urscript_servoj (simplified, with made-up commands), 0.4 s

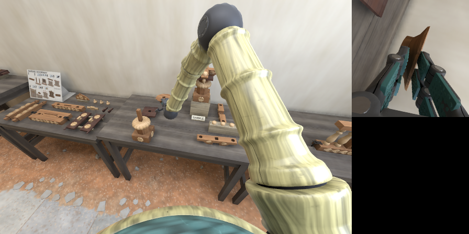R joints 122 0 14 102 11 53 74, 941 -84 181, 95 4 -31, 31 1 95, 17. Torso joints 653. Base. Head -11 41. Camera 133 -16 738, 74 -14 -66, -19 -98 0
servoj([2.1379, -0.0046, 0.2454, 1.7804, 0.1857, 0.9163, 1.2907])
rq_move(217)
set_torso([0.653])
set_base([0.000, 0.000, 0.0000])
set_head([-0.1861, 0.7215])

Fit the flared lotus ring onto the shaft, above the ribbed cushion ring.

servoj([2.2538, 0.1167, 0.2887, 1.9057, -0.2135, 0.8245, 1.3531])
rq_move(255)
